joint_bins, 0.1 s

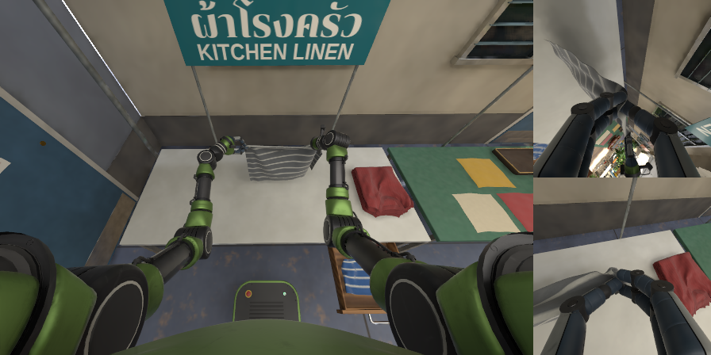R joints 6 28 82 24 -71 80, 777 -289 1163, 60 -36 -72, -27 -93 24, 0, tips 0 -8 144, 12 2 145, -12 1 145. L joints 4 22 74 84 -36 115, 775 117 1162, 56 -57 -60, 65 -14 75, 0, tips 0 3 144, 12 -3 147, -12 -3 148. Torso joints 837. Base. Head 0 55. Camera 108 0 1832, 57 0 -82, 0 -100 0

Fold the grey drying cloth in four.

130 130 122 134 135 120 0 128 128 128 128 128 128 128 128 128 127 134 118 136 127 118 0 128 128 128 128 128 128 128 128 128 128 128 128 128 128 128
